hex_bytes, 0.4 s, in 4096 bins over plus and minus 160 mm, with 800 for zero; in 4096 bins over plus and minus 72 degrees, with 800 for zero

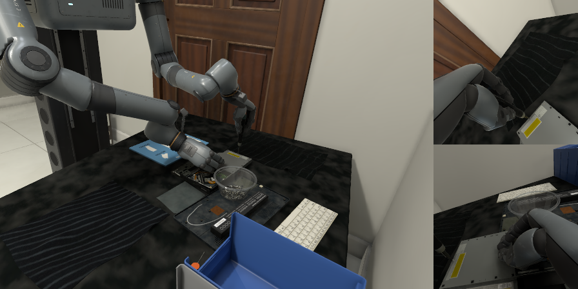R 36 427 749, 64 63 45, 58 -1 -82, 0, tips 17 42 123, 24 54 125, 6 44 71, -13 41 63. L 112 339 835, -2 100 6, -75 2 -66, 8, tips 17 -34 123, 25 -58 124, 6 -59 124, -14 -43 56. Base. Camera 960, 3 44 90, 100 -7 0

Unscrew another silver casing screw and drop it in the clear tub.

800800800800800800FF78008008008007FF7F480080080080080080080C7FB7DF8217E6C42FFF800800800800800800800800800800800800800800800
